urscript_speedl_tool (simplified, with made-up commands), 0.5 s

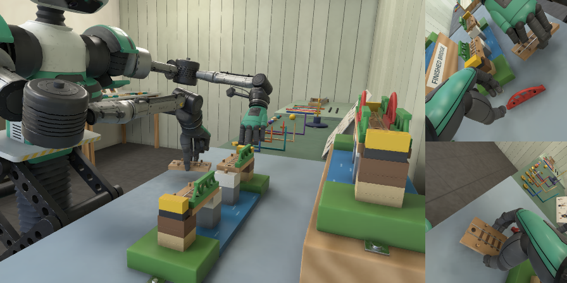R -59 277 881, 0 100 0, 16 0 99, 53, tips 15 12 125, 24 80 126, 7 81 125, -10 40 59, -21 39 53. L 115 249 936, 1 100 1, 34 -1 94, 26, tips 15 -27 125, 24 -67 126, 6 -67 125, -10 -40 66, -21 -39 60. Base. Camera 331, 1 23 97, 100 -2 0

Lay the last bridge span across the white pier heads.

right: speedl(in_tool([-0.045, -0.079, -0.107, 0.00, -0.01, 0.67]), a=5)
right: rq_move(153)
right: set_thumb([0.000, 0.000, 0.000])
right: set_index([0.000, 0.000, 0.000])
right: set_middle([0.000, 0.000, 0.000])
right: set_ring([-0.002, 0.001, -0.001])
right: set_little([-0.001, 0.002, -0.001])
left: speedl(in_tool([0.000, 0.000, 0.000, 0.00, 0.00, 0.00]), a=5)
left: rq_move(187)
left: set_thumb([0.000, 0.000, 0.000])
left: set_index([0.000, 0.000, 0.000])
left: set_middle([0.000, 0.000, 0.000])
left: set_ring([0.000, 0.000, 0.000])
left: set_little([0.000, 0.000, 0.000])
set_base([0.000, 0.000, 0.000])
